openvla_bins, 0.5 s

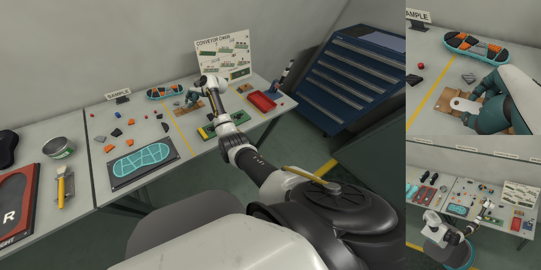R -86 -176 777, -48 67 56, -49 -74 46, 9, tips 15 29 124, 16 62 125, 7 44 69, -10 40 61, -21 39 55. Base. Camera 601, 2 -57 -82

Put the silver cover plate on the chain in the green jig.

214 144 108 128 128 128 0 130 134 127 129 123 127 128 128 124 128 129 126 128 129 126 128 128 128
